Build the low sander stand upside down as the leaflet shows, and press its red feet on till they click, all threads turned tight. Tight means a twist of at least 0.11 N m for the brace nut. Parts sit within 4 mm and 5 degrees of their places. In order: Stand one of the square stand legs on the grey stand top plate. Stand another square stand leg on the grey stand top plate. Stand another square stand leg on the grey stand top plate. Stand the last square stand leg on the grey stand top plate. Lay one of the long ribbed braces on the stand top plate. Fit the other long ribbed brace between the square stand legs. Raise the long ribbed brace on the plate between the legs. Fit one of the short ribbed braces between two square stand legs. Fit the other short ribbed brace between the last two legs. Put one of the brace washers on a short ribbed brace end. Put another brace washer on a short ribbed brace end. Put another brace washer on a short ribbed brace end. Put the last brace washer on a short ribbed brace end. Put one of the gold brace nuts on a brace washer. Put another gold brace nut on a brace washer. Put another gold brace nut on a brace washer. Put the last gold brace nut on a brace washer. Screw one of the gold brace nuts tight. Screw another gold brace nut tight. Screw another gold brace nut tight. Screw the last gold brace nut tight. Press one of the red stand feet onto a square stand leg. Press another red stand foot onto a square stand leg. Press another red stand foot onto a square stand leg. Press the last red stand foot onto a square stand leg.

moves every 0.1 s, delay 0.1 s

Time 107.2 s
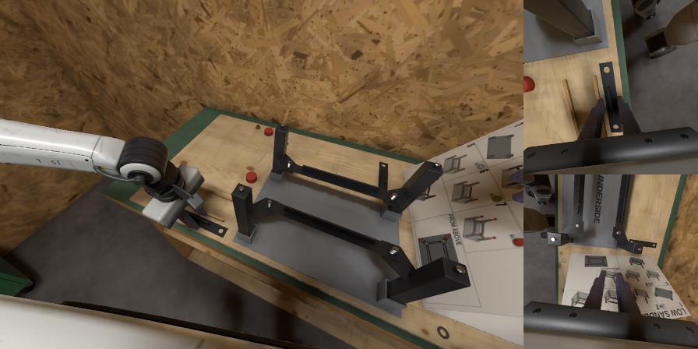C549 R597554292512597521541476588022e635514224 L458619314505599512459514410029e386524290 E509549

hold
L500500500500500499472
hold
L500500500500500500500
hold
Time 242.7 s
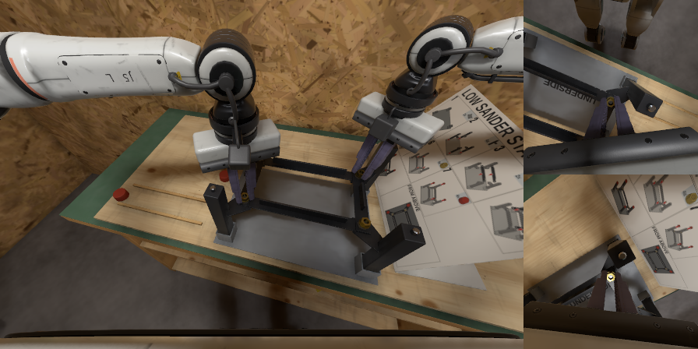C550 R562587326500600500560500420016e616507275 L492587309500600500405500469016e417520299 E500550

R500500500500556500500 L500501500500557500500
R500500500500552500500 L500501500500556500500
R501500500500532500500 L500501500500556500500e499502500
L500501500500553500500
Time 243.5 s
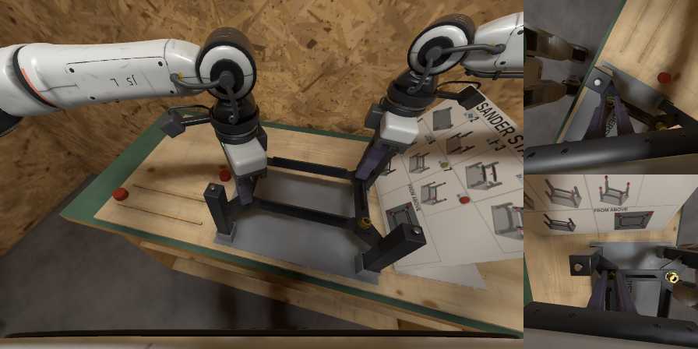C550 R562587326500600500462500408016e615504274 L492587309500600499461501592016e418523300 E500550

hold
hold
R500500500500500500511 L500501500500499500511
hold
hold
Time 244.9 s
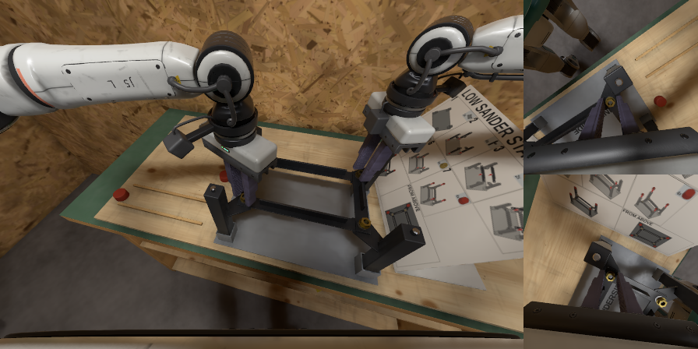C550 R563587326500600500519500402027e616506275 L492587309501600500417500556027e417522300 E500550

R500500500500444500500 L500500500500443500500
R500499500500444500500 L500500500499444500500e501492499
R500500500500443500500 L500500500499444500500
R500501500500443500500 L500500500500443500500
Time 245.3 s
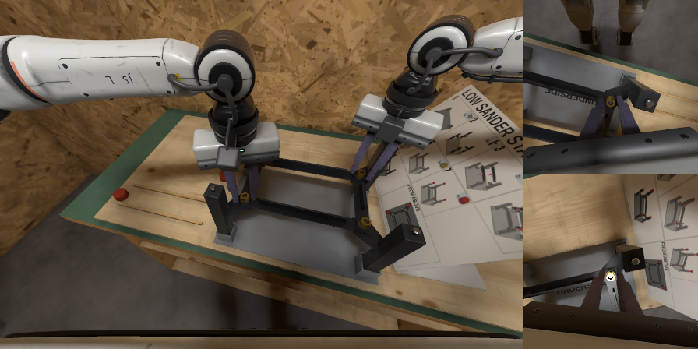C550 R562587326500600500587500451027e617508275 L492587309500600500404500472027e417520299 E500550

R500500500500443500500e501503500 L500500500500443500500
R500500500500443500500 L500500500500443500500
R500500500500443500500 L500500500500443499500
R500500500500444500500 L500500500500443499500e500492498
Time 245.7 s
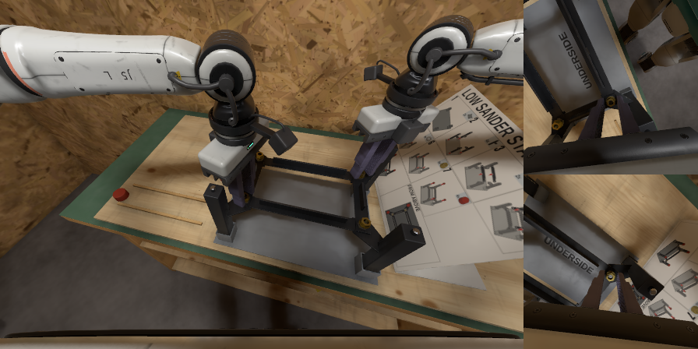C550 R562587326500600500593500536027e617511275 L492587309500600500460500408027e417517299 E500550

R500500500500444500500 L500500500500444500500
R500500500500443500500 L500500500500444500500
R500500500500443500500e500503501 L500500500499443500500
R500500500500443500500 L500500500499443500500
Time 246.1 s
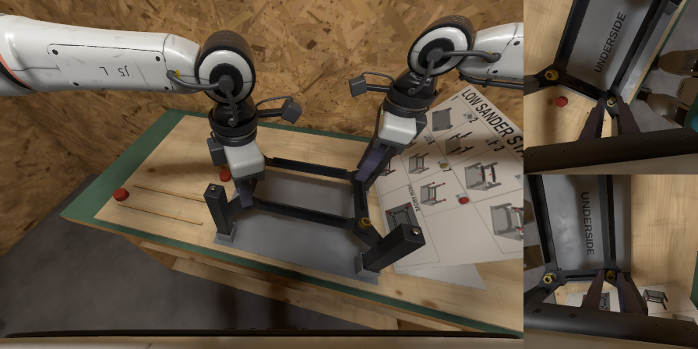C550 R562587326500600500533500594027e618514276 L492587309500600501544500410027e417514298 E500550

R500500500500443500500 L500500500500443500500e501488497
R500500500499443500500 L500500500500443500500
R500500500500444500500e499501501 L500500499500444500500
R500500500500444500500 L500500500500444500500
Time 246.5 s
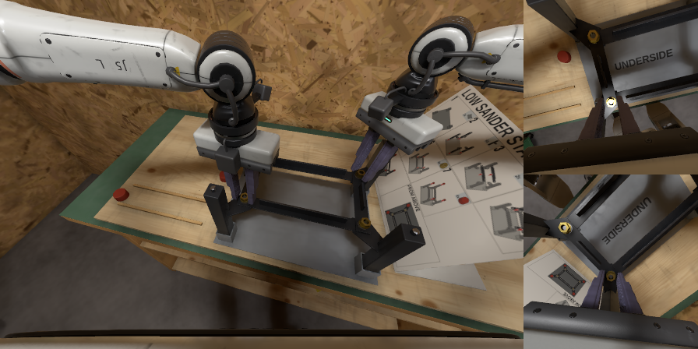C550 R562587326500600500449500586027e618516276 L492587309500600500597500476027e418510297 E500550

R500500500500443500500 L500499500500443500500
R500500500500443500500 L500500500500443500500
R500500500500447499485 L500500500500447500485e503488496
R500500500500467499500 L500500500500467500500
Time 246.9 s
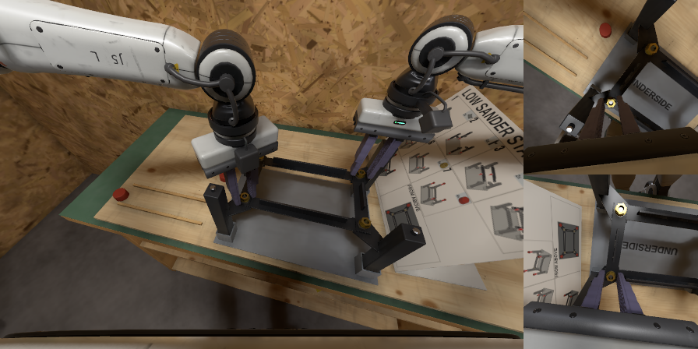C550 R562587326500600500401500516027e619517276 L492587309500600500581499559027e419506296 E500550

R500500500500489500500
hold
hold
hold
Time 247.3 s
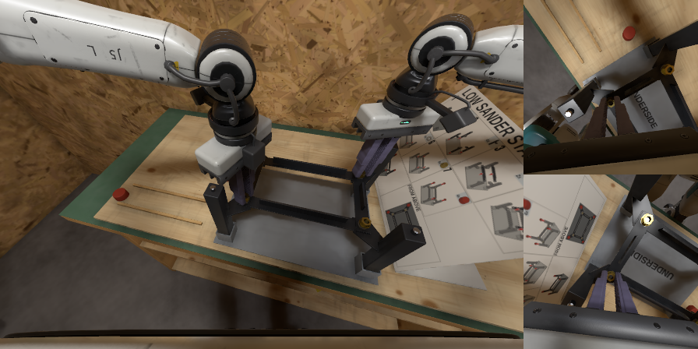C550 R562587326500600500401500487016e619518276 L492587309500600501560499580017e420503295 E500550

R500501500500504500500 L500500500500504500494
R500501500500524500494e500495499 L500500500500524500500
R500501500500546500500 L500501500500546500500
R500501500500556500500 L500501500500556500500
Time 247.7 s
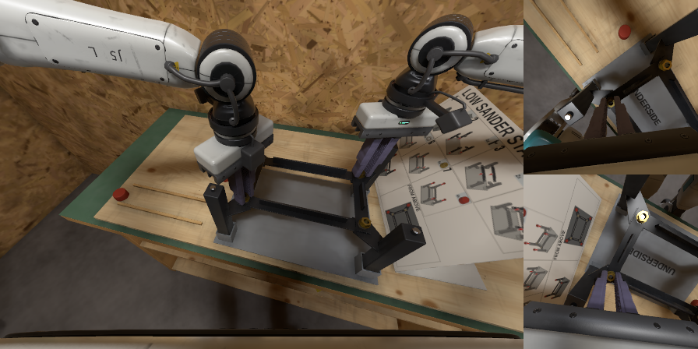C550 R562587326500600500400500503016e619517276 L492587309500600501572499569016e419504296 E500550

R500501500500557500500 L500501500500557500500
R500501500500557500500e499495499 L500501500500557500500
R500501500500557500500 L500501500500557500500
R501501500500557500500 L499501500501557500500e499508502
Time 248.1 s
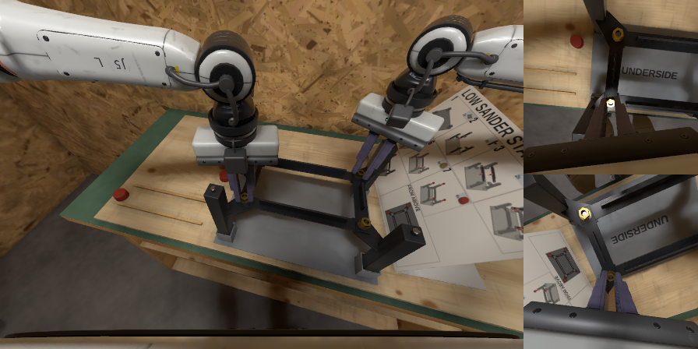C550 R562587326500600500437500578016e618515276 L492587309501600500599499489016e418510297 E500550

R501501500500557500500 L499501500501558500500
R500501500500558500500e499494499 L499501500500558501500
R500501500500558500500 L499501500500557501500
R500501500500557500500 L499501500500557500500e499506501
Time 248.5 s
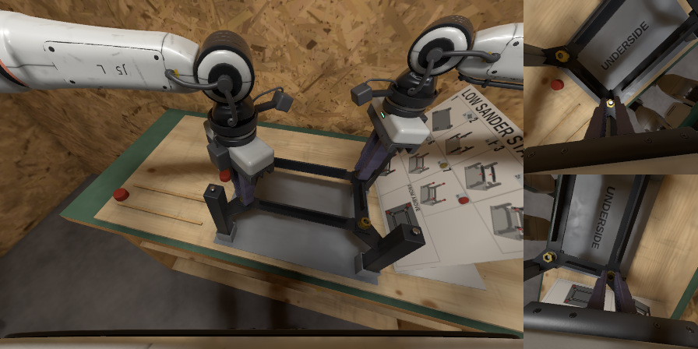C550 R562587326500600500520500598016e618513276 L492587309501600500555500416016e417514298 E500550

R500501500500557500500 L499501501501557500500
R500501500500557500500 L499501501501557501500
R500501500500557500500e499494499 L499501501501558501500
R500501500500557500500 L500501501500558500500
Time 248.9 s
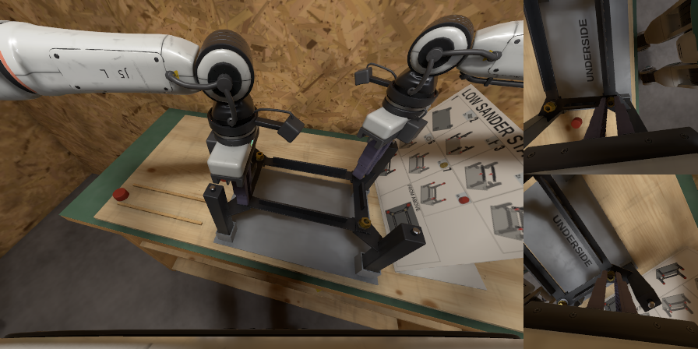C550 R562587326500600500588500547016e618512276 L492587309501600500471500404016e417517299 E500550

R500501500500557500500 L500501500500557500500
R501501500500557500500e498493499 L500501500501557500500
R501501500500557500500 L500501500501558500500
R500501500499558500500 L500501501501557500500e499502500
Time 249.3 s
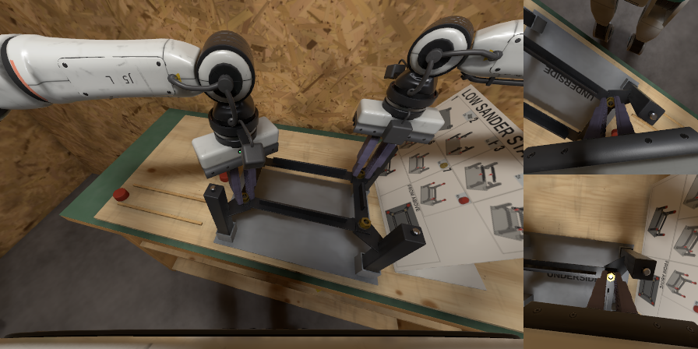C550 R562587326500600500596500473016e617509275 L492587309501600500412500452016e417520299 E500550

R500501501499558500500 L500501501500557500500
R500501500500557500500e497492499 L500501500500558500500
R501501500500557500500 L500501500501558500500
R501501500500557500500 L500501500501557500500
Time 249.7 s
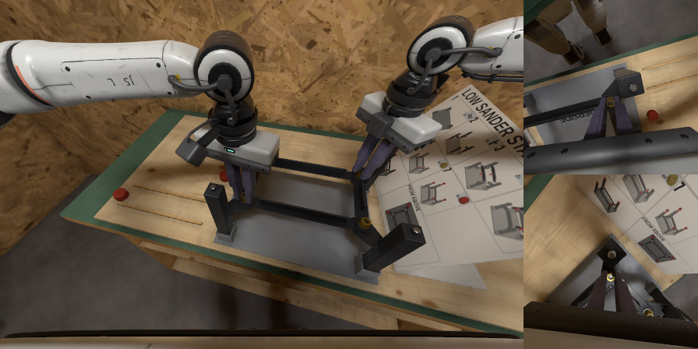C550 R562587326500600500540500408016e616506275 L492587309501600500407501537016e417522300 E500550

R501501500500553500500 L500501500501553501500
R501501500499533500500 L500501500501533501500
L500501500500511500500
L500501500500502500500
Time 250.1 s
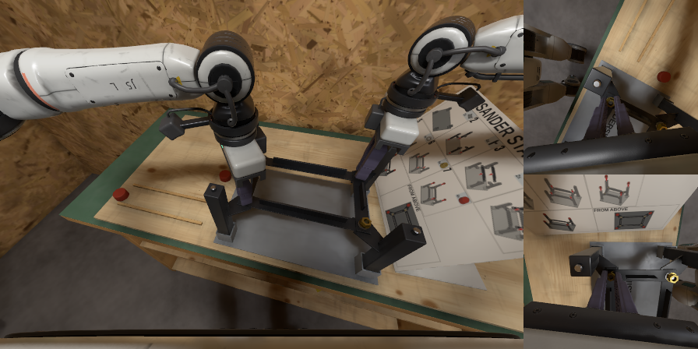C550 R562587326499600500460500409016e615504274 L492587309500600500465500594016e417524300 E500550

R500501500500500499500
hold
hold
R501501500500499500511 L500501500500499500511
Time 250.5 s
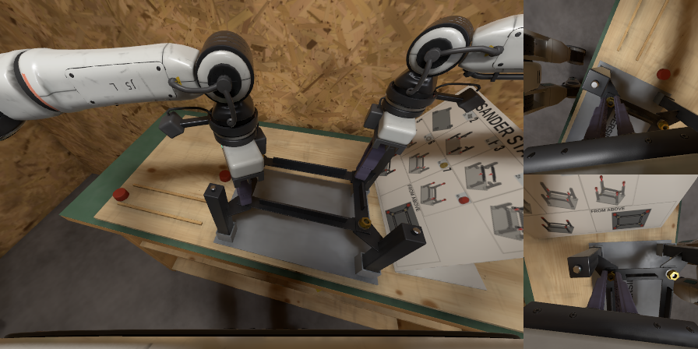C550 R562587326500600500458500409016e615504275 L492587309501600500467500594016e417524300 E500550

hold
hold
hold
hold
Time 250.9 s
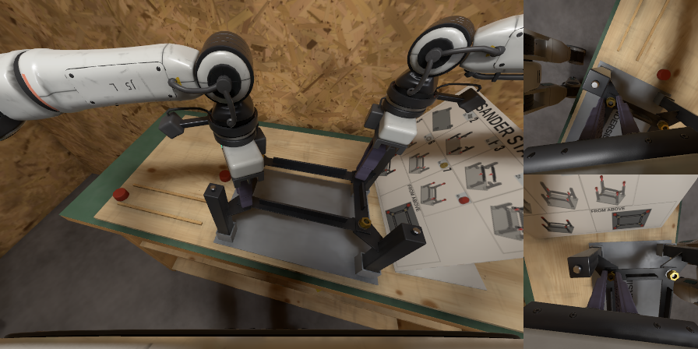C550 R562587326500600500458500409016e615504275 L492588309501600500466500594026e417525300 E500550

hold
R499500500500496500500e498496500 L500499500500496500500
R500500501500476500500 L501499500500476500500
R500499501500454500500 L501500500500455501500e502493500
